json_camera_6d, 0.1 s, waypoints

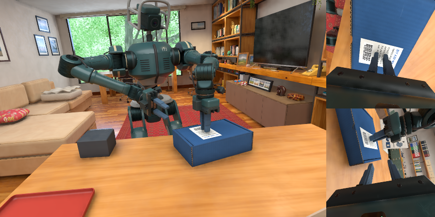R 9 14 748, 68 43 -59, 3 -83 -56, 40. L 161 73 702, 7 96 28, 34 24 -91, 14. Base. Camera 377, -7 -96 -29
{"right": {"position": [0.009, 0.014, 0.748], "rotation": [0.733, -0.363, 0.575, 0.032, -0.827, -0.562], "gripper": 0.040}, "left": {"position": [0.161, 0.073, 0.702], "rotation": [0.938, -0.160, 0.308, 0.339, 0.239, -0.910], "gripper": 0.014}, "base": [0.000, 0.000, 0.000]}

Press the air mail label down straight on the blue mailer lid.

{"right": {"position": [0.000, 0.012, 0.744], "rotation": [0.738, -0.362, 0.569, 0.025, -0.829, -0.559], "gripper": 0.041}, "left": {"position": [0.161, 0.072, 0.702], "rotation": [0.938, -0.162, 0.307, 0.339, 0.238, -0.910], "gripper": 0.048}, "base": [-0.001, 0.000, 0.000]}
